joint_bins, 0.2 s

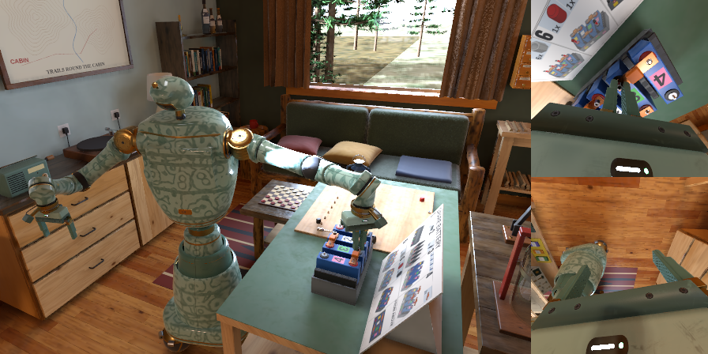R joints 14 52 5 115 164 164 124, 376 -429 48, -9 -1 -100, 0 -100 1, 110. L joints 64 72 -31 53 113 -131 -140, 430 687 146, -1 0 -100, 34 -94 0, 9. Torso joints 305. Base. Camera 1380 575 802, -90 -17 -41, -17 98 -2

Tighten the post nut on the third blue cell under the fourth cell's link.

129 128 127 128 128 128 128 255 129 127 128 125 128 128 126 56 128 128 128 128
